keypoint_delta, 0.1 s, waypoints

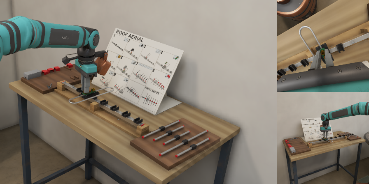R -173 643 1372, -1 100 -1, -56 0 83, 14. Camera 731, 3 42 91, 100 -8 0

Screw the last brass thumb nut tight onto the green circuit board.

R500500500476499503523499498
